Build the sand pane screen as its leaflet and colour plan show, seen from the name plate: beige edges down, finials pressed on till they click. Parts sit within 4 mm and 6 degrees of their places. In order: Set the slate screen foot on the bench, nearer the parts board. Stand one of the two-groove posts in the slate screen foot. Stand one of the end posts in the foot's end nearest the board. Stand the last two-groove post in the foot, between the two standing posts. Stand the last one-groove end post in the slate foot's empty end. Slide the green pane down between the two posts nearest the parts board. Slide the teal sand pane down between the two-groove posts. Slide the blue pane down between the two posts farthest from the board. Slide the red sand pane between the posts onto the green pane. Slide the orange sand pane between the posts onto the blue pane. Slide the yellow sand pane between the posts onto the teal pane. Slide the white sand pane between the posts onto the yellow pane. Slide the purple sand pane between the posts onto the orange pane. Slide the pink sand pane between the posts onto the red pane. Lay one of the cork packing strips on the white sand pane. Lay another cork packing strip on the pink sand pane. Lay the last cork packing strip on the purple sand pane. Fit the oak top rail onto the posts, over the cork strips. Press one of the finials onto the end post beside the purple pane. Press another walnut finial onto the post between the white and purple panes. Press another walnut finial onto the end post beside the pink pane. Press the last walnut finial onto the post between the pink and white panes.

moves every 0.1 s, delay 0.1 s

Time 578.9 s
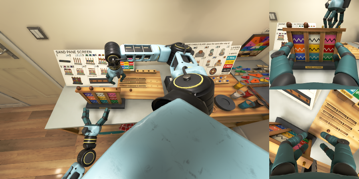C555 R474613347491598516588500548033t518475631i519524631m481525631r481475631e555565343 L445627299502491600600500498110t519563631i519437631m481437631r481563631e418604178 E451555

R538566517481514491500
R534563515482513493500
R529556513485511494500
R523545510488509496500
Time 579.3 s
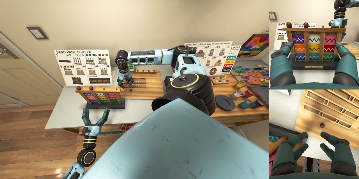C555 R486634352502600495594500534033t518475631i519524631m481525631r481475631e559567340 L445627299502492600600500498110t519563631i519437631m481437631r481563631e418604178 E451555

R517533507491506497500
R512523504494504498500
R508515502496503499500
R505509501
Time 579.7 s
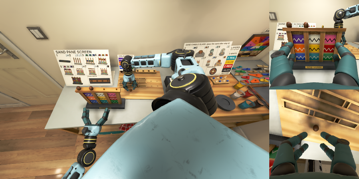C555 R493647355505598482596500526033t518475631i519524631m481525631r481475631e559570340 L445627299502492600600500499110t519563631i519437631m481437631r481563631e418604178 E451555

R503505500
hold
hold
hold
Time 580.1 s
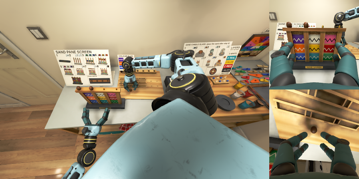C555 R494649356505598480597500525033t518475631i519524631m481525631r481475631e559571339 L445627299502491600600500499110t519563631i519437631m481437631r481563631e418604178 E451555

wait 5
R499504497500501500500
R499510496
R500517495
R501520494
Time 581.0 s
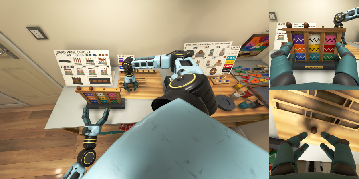C555 R494650355505598480597500524033t518475631i519524631m481525631r481475631e558572339 L445627299502491600600500499110t519563631i519437631m481437631r481563631e418604178 E451555

R501518495
R501513496500500500500
R501507497
hold
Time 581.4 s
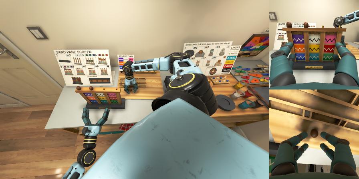C555 R494656354505598480597500524033t518475631i519524631m481525631r481475631e557574339 L445627299501491600600500499110t519563631i519437631m481437631r481563631e418604178 E451555

hold
hold
hold
Rt500505500i500495500m500495500r500504500
hold
